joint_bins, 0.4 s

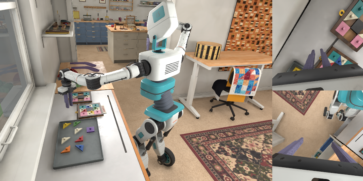R joints -14 136 34 95 -45 96 -152, 390 -326 381, 0 0 -100, 0 100 0, 128. L joints 62 79 -66 78 -94 85 14, 420 574 59, 0 0 -100, 27 -96 0, 25. Torso joints 329. Base. Camera -742 1094 786, 61 -66 -44, -71 -70 5

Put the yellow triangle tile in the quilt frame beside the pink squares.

128 128 128 128 128 128 128 255 109 172 122 139 153 106 97 49 128 128 128 128
